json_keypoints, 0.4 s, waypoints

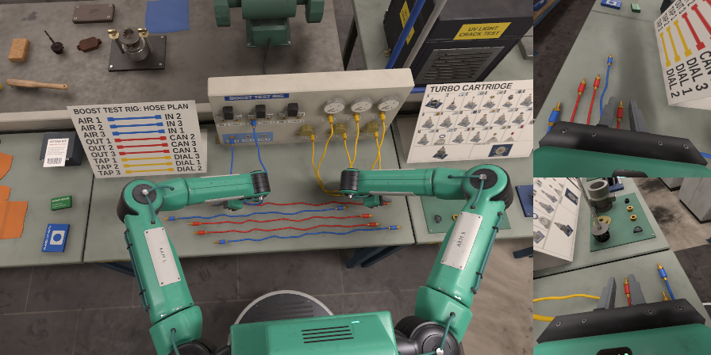R 523 -369 78, -5 -74 -67, -100 7 -1, 23. L 563 235 75, 5 74 -67, 100 -7 -1, 24. Base. Camera 152 86 1270, 37 -3 -93, -8 -100 0
{"right": {"points": [529.0, -279.7, 158.1, 544.7, -370.7, 78.4, 501.3, -367.5, 78.1]}, "left": {"points": [556.7, 145.6, 154.5, 585.0, 233.1, 74.4, 540.6, 236.4, 74.6]}, "base": [0.0, 0.0, 0.000]}

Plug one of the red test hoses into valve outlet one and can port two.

{"right": {"points": [524.7, -278.2, 94.8, 540.5, -369.2, 15.1, 497.1, -366.0, 14.8]}, "left": {"points": [559.6, 140.6, 95.6, 587.5, 228.3, 15.4, 543.1, 231.6, 15.9]}, "base": [-0.1, 0.0, 0.000]}
